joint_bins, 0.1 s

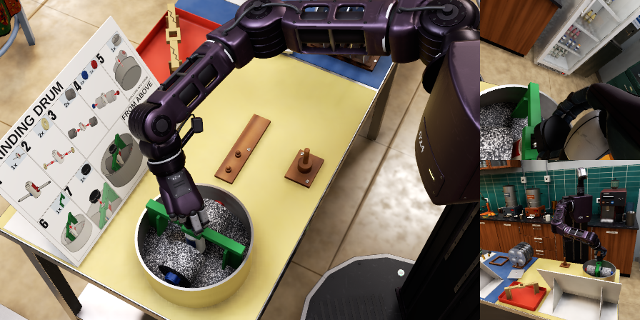R joints 74 28 -85 72 113 -72 -76, 505 -39 1020, 0 0 -100, -38 92 0, 40, tips 13 12 105, 20 65 105, 5 65 105, -8 36 47, -18 35 43. Torso joints 799. Base. Camera 468 514 2060, -5 -54 -84, -99 11 -1

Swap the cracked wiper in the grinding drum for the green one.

128 142 127 150 122 139 147 80 128 128 128 128 128 128 128 128 128 128 128 128 128 128 128 128 128 128 128
